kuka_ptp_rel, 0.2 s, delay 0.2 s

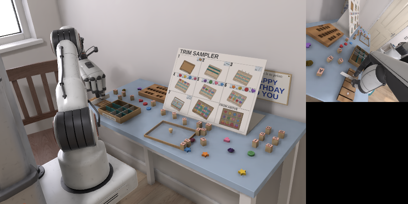R joints -57 51 57 -66 133 102, 453 451 50, -2 0 -100, -8 -100 1, 2, tips 21 49 177, 23 83 178, 9 62 106, -14 57 94, -31 55 85. Torso joints 418. Base. Camera -289 -693 623, 63 64 -43, 68 -73 -8

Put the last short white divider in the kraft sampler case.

PTP_REL {A1 -0.01, A2 0.09, A3 0.00, A4 0.11, A5 -0.15, A6 0.13}
GRIP(2.0)
